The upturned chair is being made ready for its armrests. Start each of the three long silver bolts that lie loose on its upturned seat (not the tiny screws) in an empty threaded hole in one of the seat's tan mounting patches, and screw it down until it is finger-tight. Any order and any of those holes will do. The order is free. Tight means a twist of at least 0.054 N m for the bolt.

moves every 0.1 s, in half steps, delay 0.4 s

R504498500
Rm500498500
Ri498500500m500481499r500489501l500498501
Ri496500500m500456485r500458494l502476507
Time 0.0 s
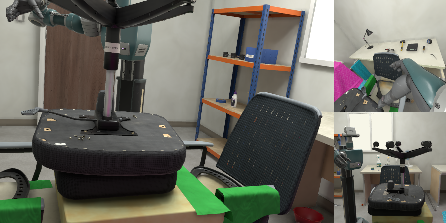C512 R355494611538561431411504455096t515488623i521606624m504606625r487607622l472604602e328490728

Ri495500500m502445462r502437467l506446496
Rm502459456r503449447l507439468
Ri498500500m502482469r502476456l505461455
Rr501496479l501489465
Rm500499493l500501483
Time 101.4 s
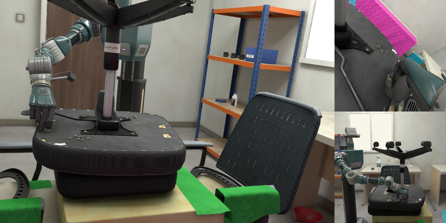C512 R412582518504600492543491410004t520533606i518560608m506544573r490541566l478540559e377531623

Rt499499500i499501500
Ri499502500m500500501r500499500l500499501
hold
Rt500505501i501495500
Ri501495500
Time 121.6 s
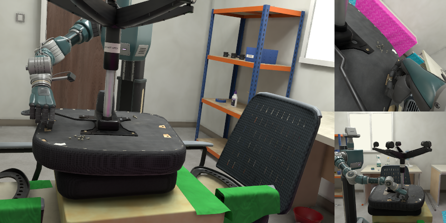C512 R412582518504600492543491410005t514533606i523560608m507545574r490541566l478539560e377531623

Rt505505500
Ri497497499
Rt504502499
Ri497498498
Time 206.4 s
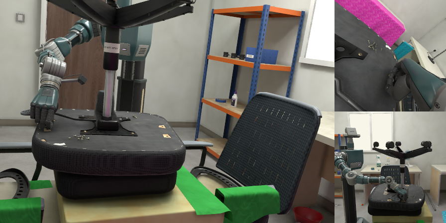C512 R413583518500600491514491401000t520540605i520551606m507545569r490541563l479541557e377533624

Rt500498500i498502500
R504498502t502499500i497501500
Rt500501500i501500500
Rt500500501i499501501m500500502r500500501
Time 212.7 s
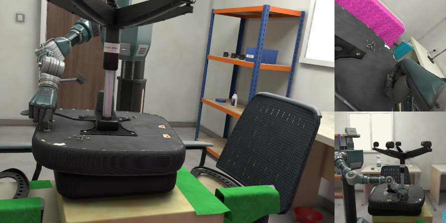C512 R411583517500600491514491401003t517534605i520558607m506545569r490541562l479540556e377533623

Rt506511497i494489496
Rt507512496i494489495l500500501
Rt508509497i497492496
Rt508509496
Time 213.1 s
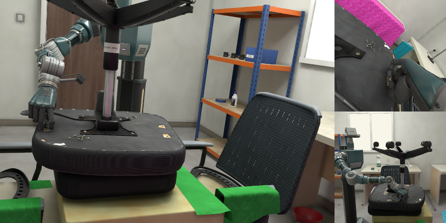C512 R411583517500600491514492401000t511536605i526554606m506545569r490541562l479540556e377533623

Ri497493495
hold
Rt503508495i498495496
Ri500496497
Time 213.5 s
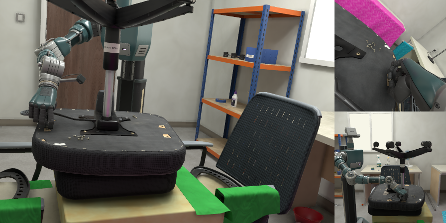C512 R411583518500600491514491401000t513537606i524550607m506545569r490541562l478540557e377533623

R494498500i500496497
Ri499495496
hold
Rt498505497i499498497
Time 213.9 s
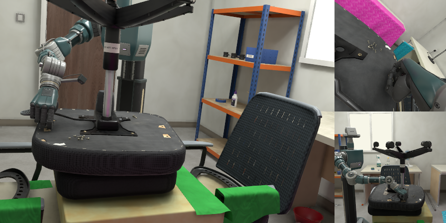C512 R412583518500600491514491401000t520539605i521549606m506545569r490541562l478540557e377533623

Rt496499499i499505500
Rt494495500i499509501
R496500500t496495500
Rt498497500i499505501
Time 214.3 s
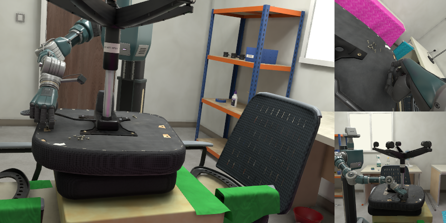C512 R412583518500600491514491401000t521539605i523549606m506545569r490541562l478540557e377533623

Rt501499500i498502501
Rt502500500
R503498503t499500500i501500500
Rt500500501i499501500m500499503r500500501l500500501
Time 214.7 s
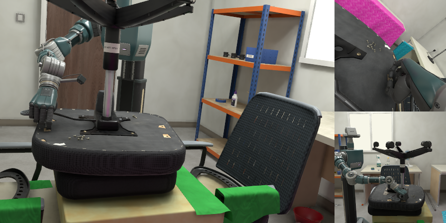C512 R411583517500600491514491401002t516534605i522558607m506545569r490541562l478540557e377533623

Ri498502500m500499505r500499503l500500502
hold
R502498501t500505501i499496501r500500502l501499502
Rr500500501
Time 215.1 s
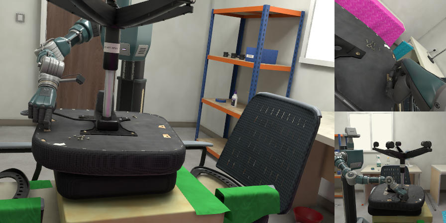C512 R411583518500600491514491401003t517533605i521559607m506544569r490541563l478540557e376533624

Rt500502500i500495500
Rt500499499i500499499
R502500501t501502497i501496497m500500499r500500499l500500499
Rt501507496i501493496m500500497r500500497l500500497
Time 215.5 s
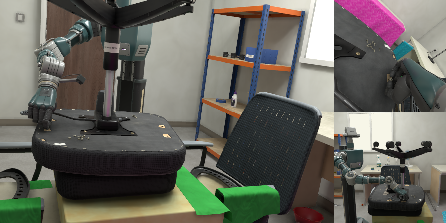C512 R411583518500600492514492401000t517535607i519557608m506543574r490540566l479539559e377533623

Rt501510495i501492495
Ri501493496m500500497r500500497l501500497
Ri502493496m500500497r500500497l501501498
Rm500500497r500500497l501501498
Ri501493497m500500497r500500497l500500498
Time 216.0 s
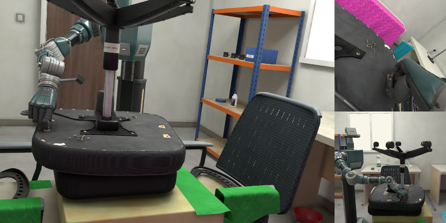C512 R411583518500600491514492401000t518536606i519555607m506543572r490540564l479539558e377533623

Rm500500497r500500497l500500498
hold
Rm500500497r500501498l500501498
hold
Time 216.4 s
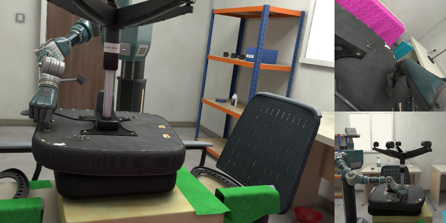C512 R412583518500600491514491401000t518537605i520554607m506543568r490540560l479540555e377533623

hold
Rm500501498r499501499l500501499
hold
hold
Rm500501500r500502499l500500499
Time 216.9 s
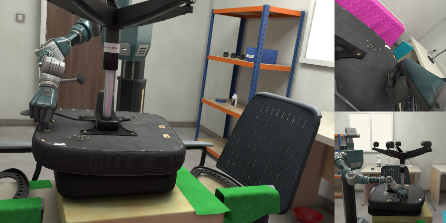C512 R412583518500600491514491401000t518537605i519554607m506544563r490541557l478541552e377533623

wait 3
Rt501505497i501496497m500500501r500499501l500500501
Rt500498500i500504500m500500502r500499502l500500502
Rt499497500i501505500m500499503r500499503
Rt496498500i503503500l501499502
Rt493500500i506500500m500500502r500500502l501499502
Rt492502500i507497500m500500502
Rt495503500i505496500r500500502
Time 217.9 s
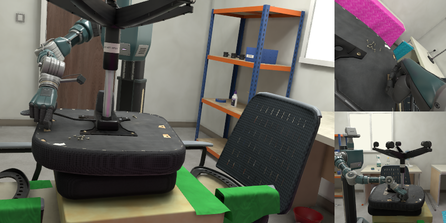C512 R411583518500600491514491401002t518534605i520558607m506545565r490542558l478542552e377533623

Rt501506499i500494499m500500502l500500501
Rt506509497i495491496
Rt508512496i494489495
Rt508509496
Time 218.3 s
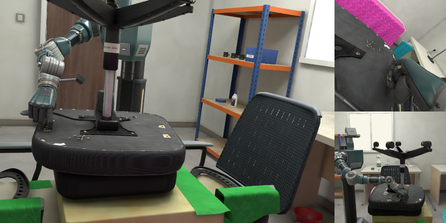C512 R411583518500600491514491401000t510536606i527556607m506544567r490542560l478541554e377533623

Ri497493496r500500501
Rt508509495m500500501l501500501
hold
Rt503508495i498495496
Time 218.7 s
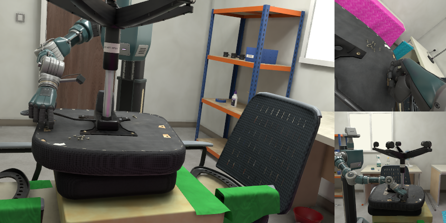C512 R412583518500600491514491401000t512538606i523551607m506545568r490542561l478541555e376533624

Rt502508495
Rt502508495
R496498498
hold
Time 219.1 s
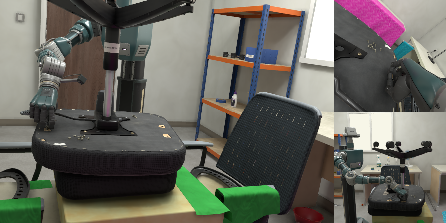C512 R412583518500600491514491401000t519539605i523549606m506545569r490542562l479541556e377533624

Rt499497501i497506502
Rt499495500i496509501
Ri497509501
Rt497497500i501505500
Rt494500500i505501500
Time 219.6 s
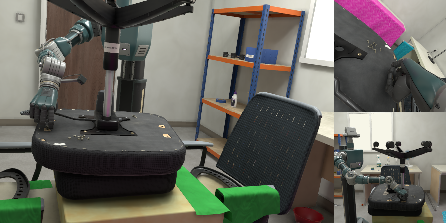C512 R412583518500600491514491401000t520539605i522550606m506545569r490542562l479541556e377533623

Rt491501500i507498500
R503498503t492502500i506497500
Rt497504500i502495500
Rt503508498i497492497
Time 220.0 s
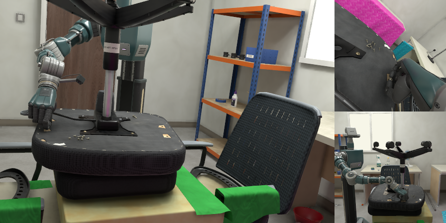C512 R411583517500600491514491401003t517534605i521559607m506545569r490542562l479541556e377533623

Rt507511496i494489495
Rt509509497i495491495
R503498499
Ri497493496
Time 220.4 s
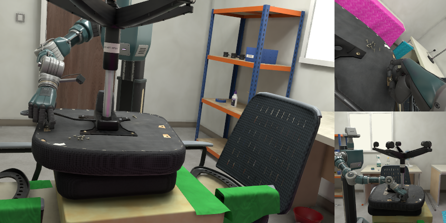C512 R411583518500600492514492401000t511538605i525552606m506545569r490542562l479541556e376533624

Ri498494497
Ri499496498
R494500500i501498498
Rt501507496
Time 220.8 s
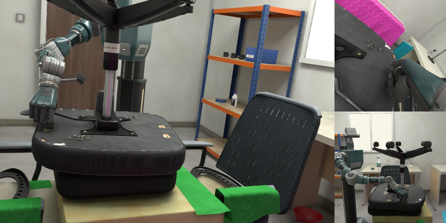C512 R412583518501600491514491401000t518539606i522549605m506545569r490542562l479541556e377533623

Ri501497498
Ri500495497
Rt499508495i500494496
Rt496503497i500498498
